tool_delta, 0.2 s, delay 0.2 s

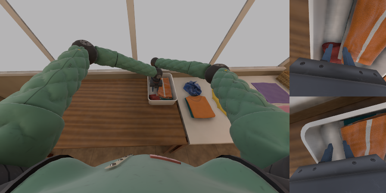R 99 728 790, 1 100 -1, 100 -1 0, 33. L 100 718 622, 0 100 0, 100 0 1, 33. Base. Head 0 52. Camera 795, 0 80 61, 100 0 0

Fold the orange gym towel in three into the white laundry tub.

R499502473501501500500 L500502474500500500500 B500500500 E500499
